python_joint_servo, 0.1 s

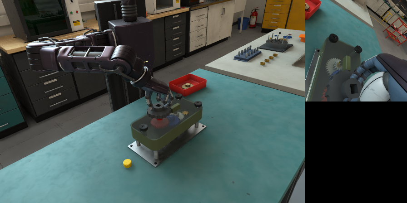R joints 103 43 -98 101 120 -58 -34, 470 -55 147, -2 0 -100, 9 100 0, 29, tips 12 17 104, 20 59 105, 5 59 105, -8 35 47, -18 35 42. Torso joints 604. Camera 1030 -274 518, -81 29 -51, 37 93 -6
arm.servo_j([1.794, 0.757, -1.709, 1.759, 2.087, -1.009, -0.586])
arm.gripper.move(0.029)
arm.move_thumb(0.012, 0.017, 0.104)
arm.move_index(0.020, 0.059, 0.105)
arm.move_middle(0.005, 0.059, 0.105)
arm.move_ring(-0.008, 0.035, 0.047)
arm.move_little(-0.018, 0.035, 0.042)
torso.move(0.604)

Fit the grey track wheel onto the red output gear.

arm.servo_j([1.814, 0.757, -1.738, 1.761, 2.090, -0.985, -0.568])
arm.gripper.move(0.014)
arm.move_thumb(0.014, 0.033, 0.101)
arm.move_index(0.019, 0.051, 0.104)
arm.move_middle(0.005, 0.051, 0.103)
